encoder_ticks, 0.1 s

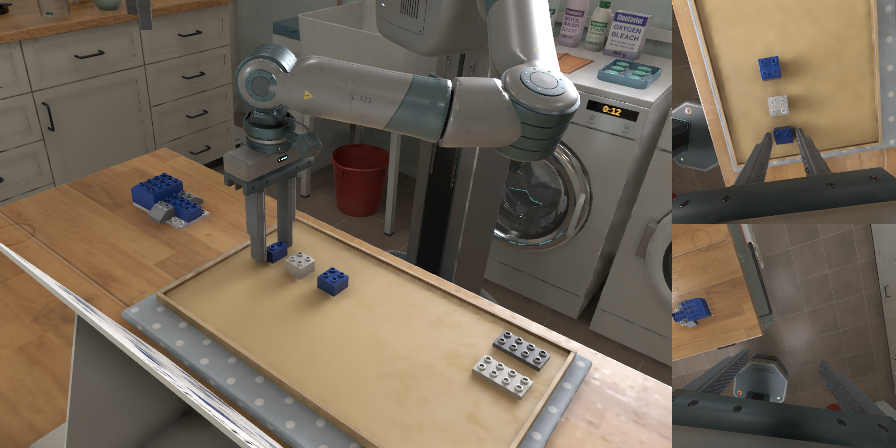R joints 99 29 -85 88 -82 99 -120, 655 -150 1114, 0 0 -100, 0 -100 0, 128. L joints 58 57 -57 97 74 -97 147, 594 426 899, 0 0 -100, 92 39 0, 44. Torso joints 736. Base. Camera 848 1099 1390, -40 -75 -53, -89 45 4
3176,2383,1077,3052,1111,3175,680,128,2705,2700,1399,3154,2886,947,3719,44,736,0,0,2048

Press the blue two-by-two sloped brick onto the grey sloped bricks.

3176,2383,1077,3052,1111,3175,680,128,2704,2701,1399,3154,2887,946,3719,18,736,0,0,2048
